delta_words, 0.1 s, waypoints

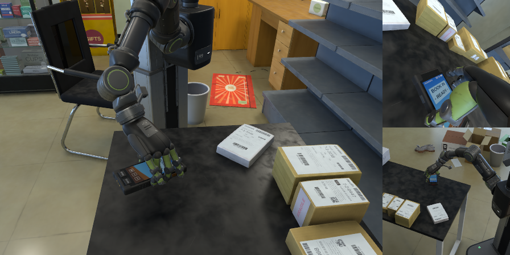R -73 436 481, -6 99 -8, 83 1 -55, 79, tips 22 -1 113, 32 105 107, 4 82 116, -21 71 113, -31 98 91. Camera 1268, 1 55 83, 100 -1 0

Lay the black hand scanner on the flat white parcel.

R up 1 away 1 tipaway 0 close 13t494522500i501507496m501490499r503488498l502500500
